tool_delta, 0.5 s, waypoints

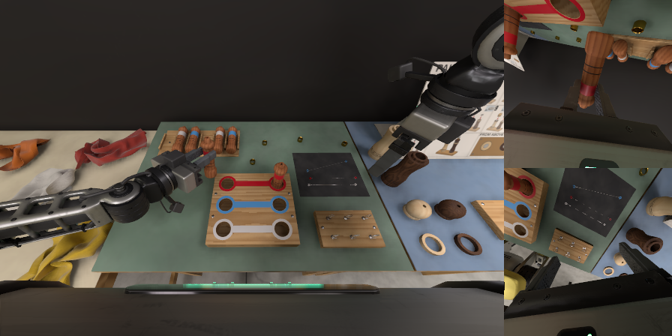R 292 274 226, 0 100 0, 76 0 65, 110. L -123 351 296, 52 28 80, -85 8 52, 27. Base. Head 0 55. Camera 486, 0 82 57, 100 0 0

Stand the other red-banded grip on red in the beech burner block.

R500500500 L512440488511468511473 B500500500
